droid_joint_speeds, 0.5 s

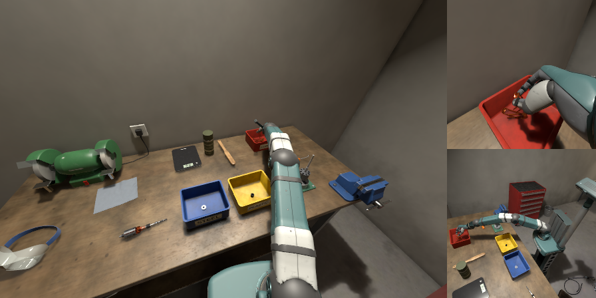R joints 14 64 44 14 50, 902 -179 1015, 56 33 -76, 61 -79 10, 3, tips 15 36 123, 15 63 125, 7 45 63. Torso joints 635. Base. Camera 25 164 1597, 77 -8 -64, -10 -99 0

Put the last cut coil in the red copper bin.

[0.00, 0.12, 0.02, -0.14, 0.00, 0.93, -0.014, -0.094, 0.055, -0.022, 0.104, 0.067, 0.000, 0.000, 0.000, 0.000, 0.000, 0.000, 0.000]
